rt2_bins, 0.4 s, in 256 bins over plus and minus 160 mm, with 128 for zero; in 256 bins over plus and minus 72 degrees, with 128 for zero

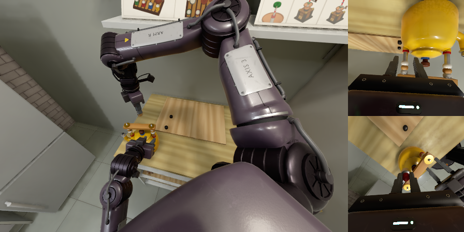R 540 -135 250, -1 0 -100, -100 3 0, 16. L 435 -118 135, 54 -61 -57, 74 67 0, 37. Base. Head -35 48. Camera 119 -46 648, 55 -38 -74, -57 -82 0

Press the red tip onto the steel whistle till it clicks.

0 147 199 124 128 128 117 255 128 128 128 128 128 128 170 128 128 128 128 128
